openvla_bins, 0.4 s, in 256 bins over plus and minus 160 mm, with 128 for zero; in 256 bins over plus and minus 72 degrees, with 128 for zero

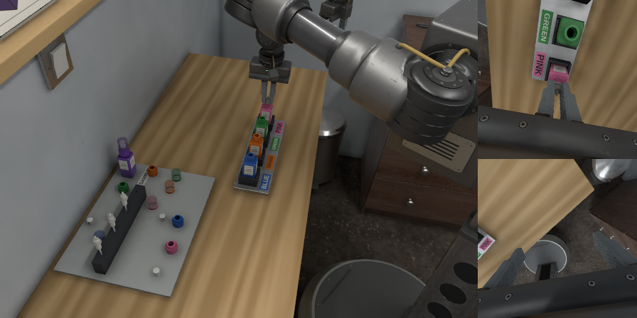R 292 -387 1322, -3 73 68, 68 -49 55, 110. L 85 -178 1220, -3 73 68, -97 -17 15, 10. Base. Camera 815, 3 -73 -68

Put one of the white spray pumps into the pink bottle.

128 128 128 128 128 128 255 128 128 128 128 128 128 70 128 128 128
